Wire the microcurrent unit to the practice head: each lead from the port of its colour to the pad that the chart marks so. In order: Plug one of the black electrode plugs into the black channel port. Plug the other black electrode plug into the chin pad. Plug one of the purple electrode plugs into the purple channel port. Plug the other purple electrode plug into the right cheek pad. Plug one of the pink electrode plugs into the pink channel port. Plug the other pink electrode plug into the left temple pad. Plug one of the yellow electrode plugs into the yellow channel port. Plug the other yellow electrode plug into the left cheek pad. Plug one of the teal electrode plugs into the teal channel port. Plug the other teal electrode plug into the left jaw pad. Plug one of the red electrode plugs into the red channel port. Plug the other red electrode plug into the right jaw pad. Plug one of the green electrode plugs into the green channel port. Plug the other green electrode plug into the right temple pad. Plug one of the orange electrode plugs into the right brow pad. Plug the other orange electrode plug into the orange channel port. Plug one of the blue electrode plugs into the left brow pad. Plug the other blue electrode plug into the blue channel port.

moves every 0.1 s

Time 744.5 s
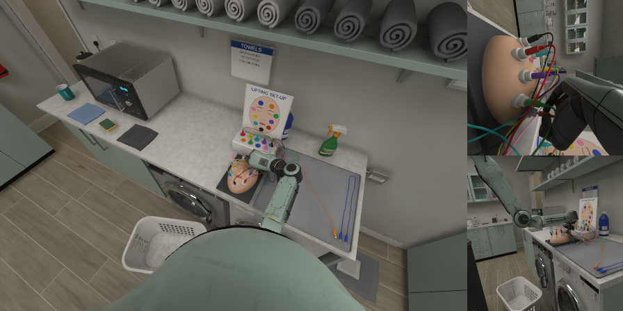C553 R532696402497564577404478515000t520545628i525568632m508554576r486552567e525654282

hold
hold
hold
Rt506522486i505476483
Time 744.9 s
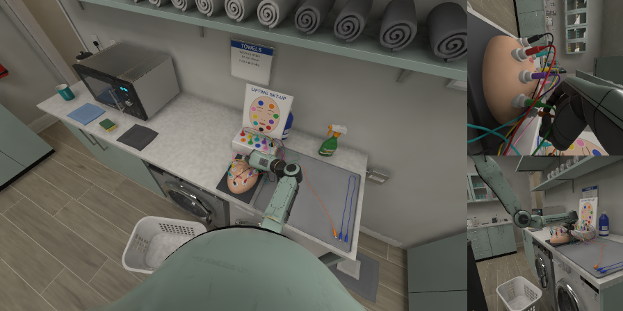C553 R532697402497564577404478515000t519545628i524568632m508554576r486552567e525654282

R500502499t506523486
R499505499
R498508498i505475482
R498510497
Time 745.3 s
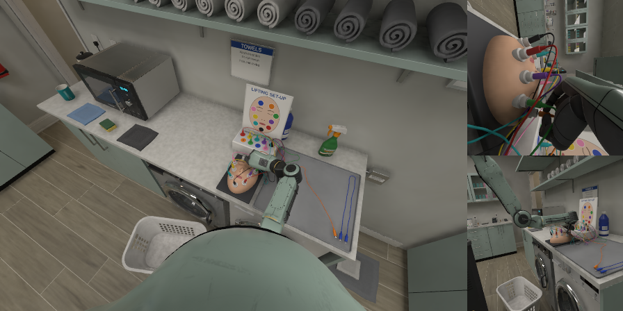C552 R532697402497564577404478515000t519546628i525569633m508554576r486552567e525654282

R498512497
R497511498499500500500
R497513497
R496513497
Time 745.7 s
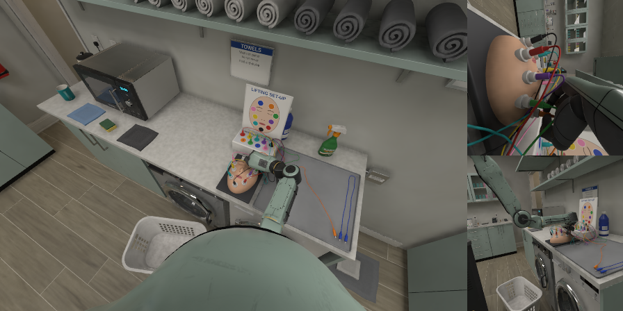C552 R532698403497564577404477515000t518546628i524569632m508554576r486552567e525654282

hold
hold
hold
hold
R499505498
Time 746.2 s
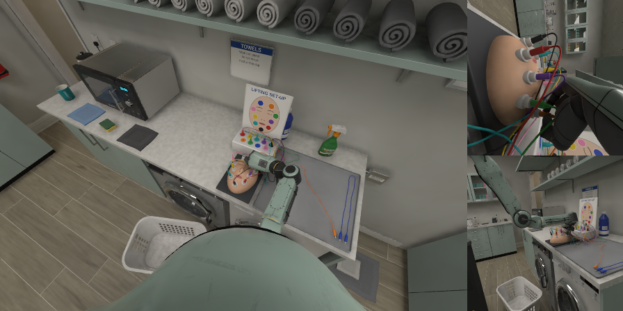C552 R532698403497564577404477515000t518546628i524569632m508554576r486552567e524654282

R500500499
R501498499
R501497499
hold
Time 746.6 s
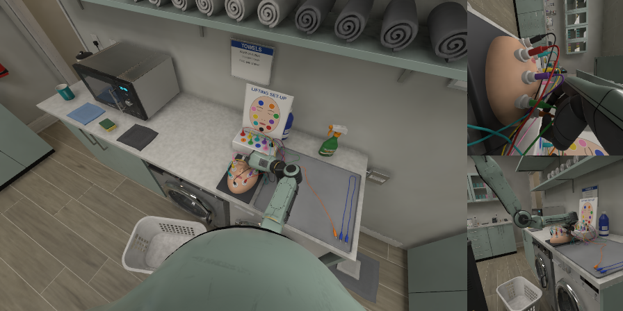C553 R532698402497565576404478515000t519545628i525568633m508554576r486552567e525654281

hold
hold
hold
R500498498
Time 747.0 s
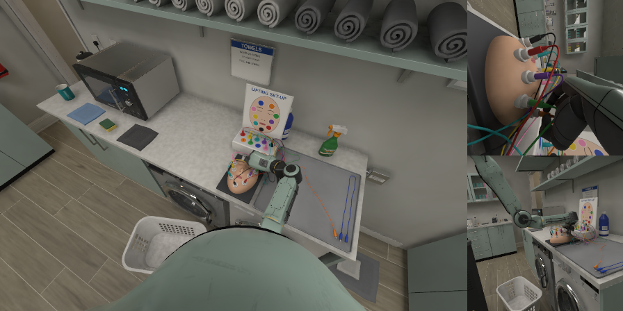C553 R532698402497565576404478515000t519545629i525568633m508554576r486552567e525654281

hold
hold
hold
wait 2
R500500498t506520488i505479485m500500502r500500501
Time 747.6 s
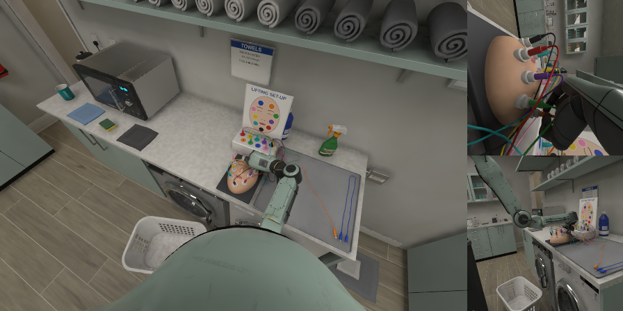C553 R532698402497565576404478515000t519545629i525568633m508554576r486552567e525654281

Rt504508495i502490492m500499507r500498506
R501498499t503497499i500502497m500499510r500497509
R503487500t503494500i500505498m500501509r500500508
R507473500t502494501i499505499m500500507r500499507
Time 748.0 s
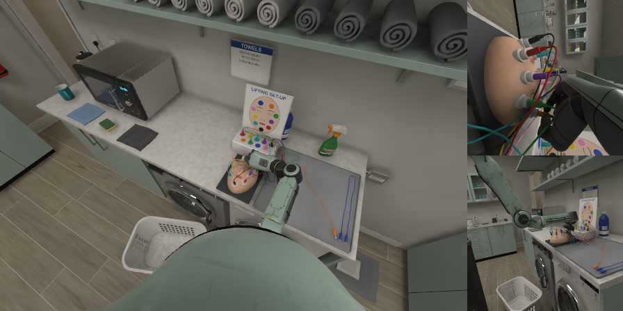C553 R532696402497565576404478515000t522543628i524570630m508553585r486549576e525654281

R516466493497500498500
R526468484495500495500i500501500
R534479475493500495500
R538491468492500495500t500501500
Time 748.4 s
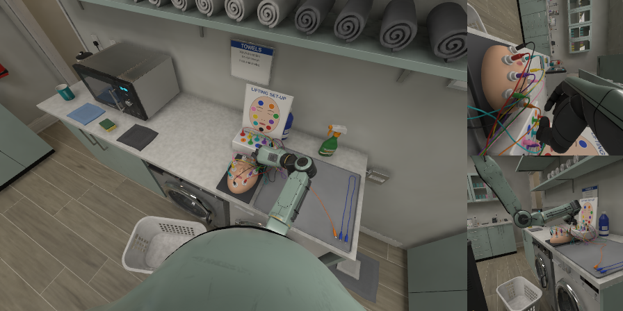C553 R543683395501570572403484517006t522539629i524574630m508553589r487548580e528654280

R539499464492500495500t500501500
R538504463491500496500
R538506463490501496500
R538507464490501496500
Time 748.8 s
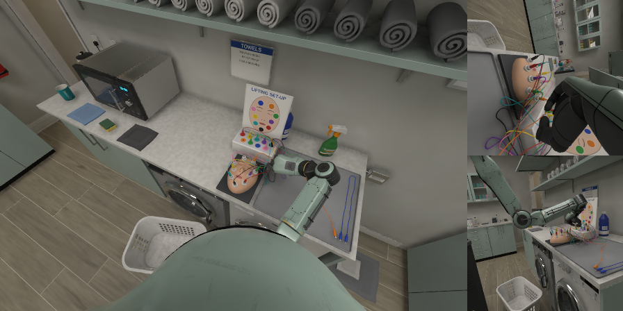C553 R560684379506578563402493518005t522539629i524574630m508553589r487548580e533654277

R537509464490500497500
R537510463490500497500
R537511463489501497500
R537512464489501498500
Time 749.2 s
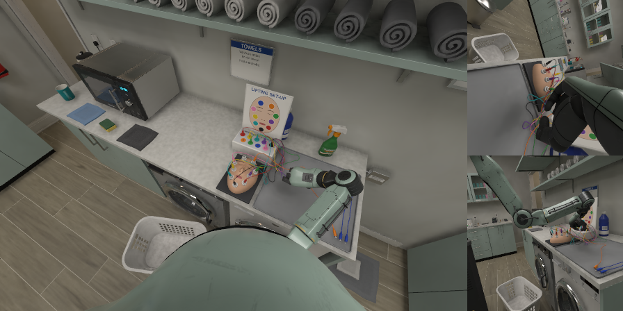C553 R577688362510585551402500520005t522539629i524574630m508553589r487548580e539652275

R537512464489501499500
R537513464489501499500
R536514464489502500500
R536514464489502500500
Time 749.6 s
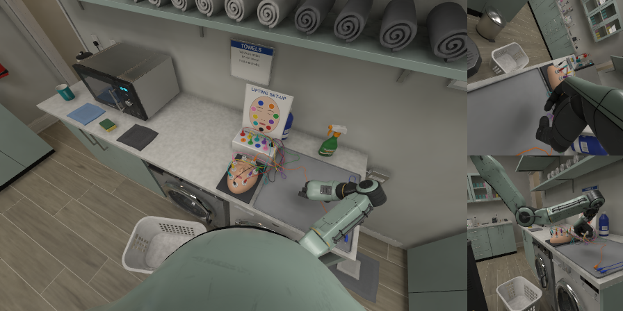C553 R593694345512592537402504521005t522539629i524574630m508553589r487548580e547649274

R536515463488502500500
R536515464488502501500
R536516465489502502500
R535517466489502502500
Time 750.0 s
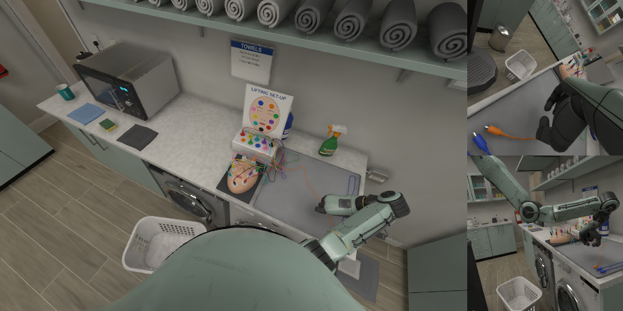C553 R609701329510597521403505523005t522539629i524574630m508553589r487548580e559643274

R529519472491502502500
R522520480493501501500
R512514489495501500500
R504505497
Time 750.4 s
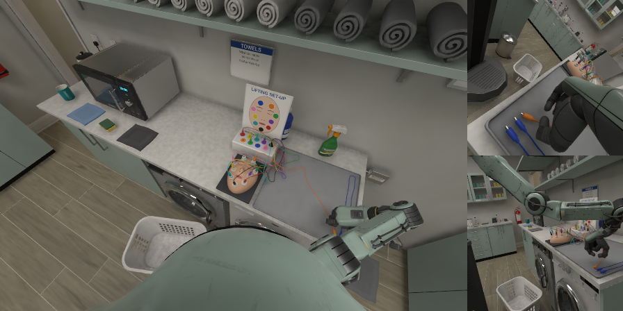C553 R619709319508599511403505525005t522539629i524574630m508553589r487548580e569635275

R500501501
hold
hold
hold
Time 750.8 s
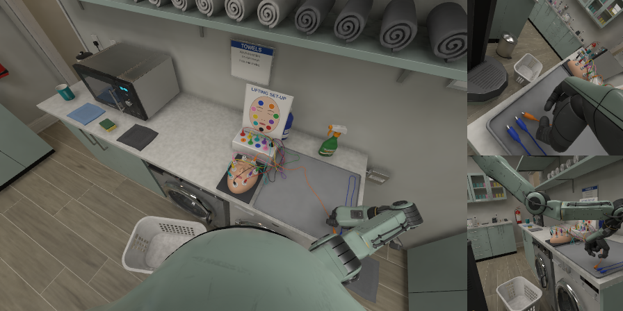C553 R619709319508599510403506525005t522539629i524574630m508553589r487548580e569635275

R499509498t500498500i500501500
R498518495
R498519495
R499517496
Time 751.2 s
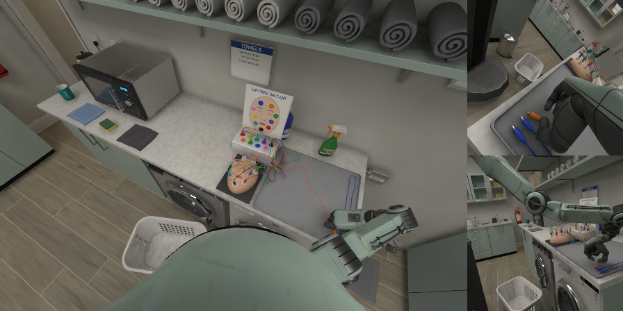C553 R619716318508599510403506525007t522538629i524575630m508553589r487548580e570635275

R500514497
R499512499
R500508500
R499506500
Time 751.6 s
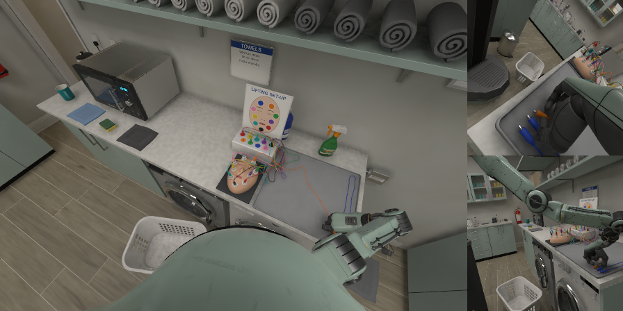C553 R619721317508599510403506525007t522538629i524575630m508553589r487548580e571633276

R497503501
R493503501
R492503500501501501500
R491503500501501502500
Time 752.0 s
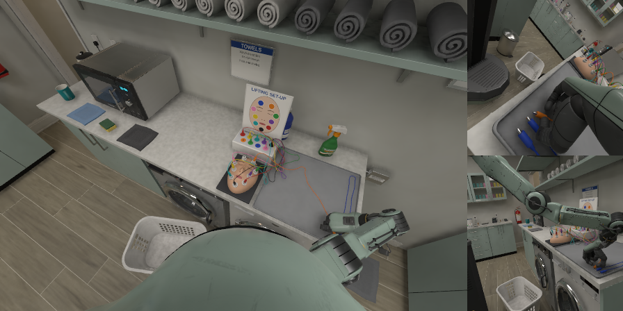C553 R617722317508599511403505526007t522538628i524575630m508553589r487548580e569635275

R492502500500500503500
R492502500500500503500
R492503501501500503500
R492504501t501499500
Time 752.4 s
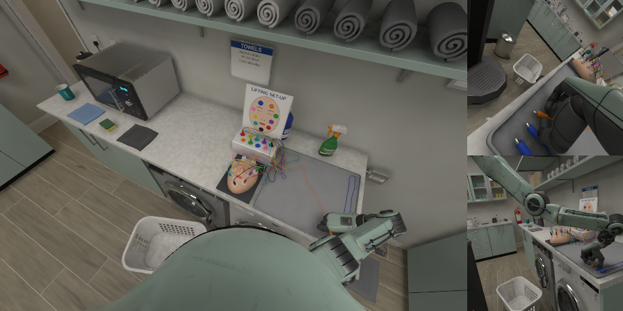C553 R613722318505599511403502526007t522538629i524575630m508553589r487548580e568636275

hold
R497504499500500502500t502500500
hold
hold
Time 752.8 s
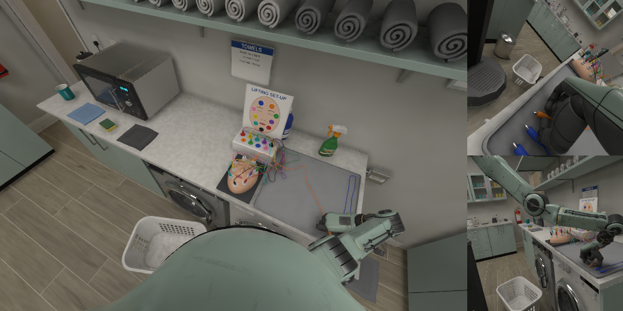C553 R613723318505599511403502525007t521537628i524575630m508553589r487548580e568636275

Rt503500501
Rt502502501i500497500
Rt501504500i500495500
Rt501505500
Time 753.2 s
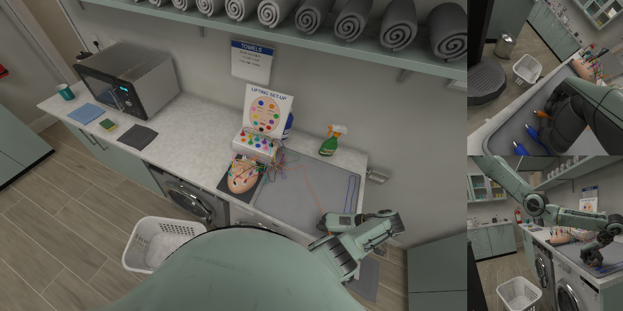C553 R613723318505599511403502525004t521539629i524572631m508552589r487548580e568637275

Ri500495500
Rt501503500i500495500
Rt501498500i500499500
R499503499t501500499i500499499m500500499r500500498
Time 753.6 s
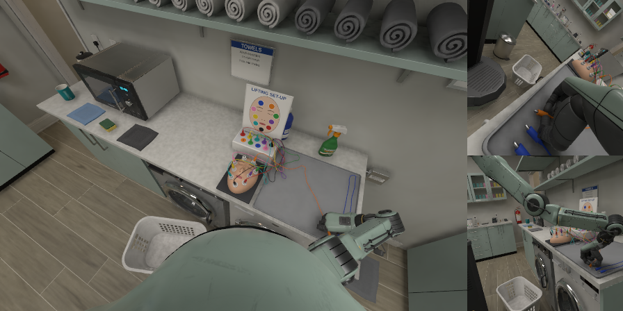C553 R612723318504599511403501525000t521542628i524568630m508552589r487548580e568636275

Rt501503498i500498498m500500496r500500496
R499501499
R500495498i501497499m500500496r500500496
R501489495500501501500m500500496r500500497
